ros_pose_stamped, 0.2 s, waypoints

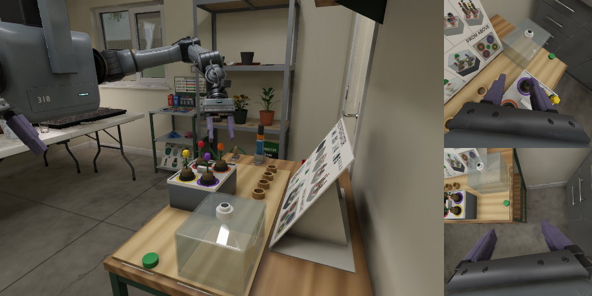R 382 -334 286, 44 21 -87, 16 -98 -15, 94. L 580 106 231, 33 -58 -74, -86 -50 1, 51. Base. Camera 850 -554 436, -36 88 -32, 93 38 0
right_pose: {position: {x: 0.3824, y: -0.3338, z: 0.2859}, orientation: {x: -0.966, y: -0.061, z: -0.235, w: 0.092}}
right_gripper: {position: 0.0940}
left_pose: {position: {x: 0.5796, y: 0.1063, z: 0.2315}, orientation: {x: 0.811, y: -0.463, z: 0.308, w: 0.182}}
left_gripper: {position: 0.0515}
base: {forward: 0.0000, left: 0.0000, turn_left: 0.000}

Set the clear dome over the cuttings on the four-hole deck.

right_pose: {position: {x: 0.3825, y: -0.3342, z: 0.2862}, orientation: {x: -0.966, y: -0.061, z: -0.235, w: 0.093}}
left_pose: {position: {x: 0.6011, y: 0.0568, z: 0.2317}, orientation: {x: 0.848, y: -0.404, z: 0.310, w: 0.151}}
base: {forward: 0.0001, left: 0.0002, turn_left: 0.000}
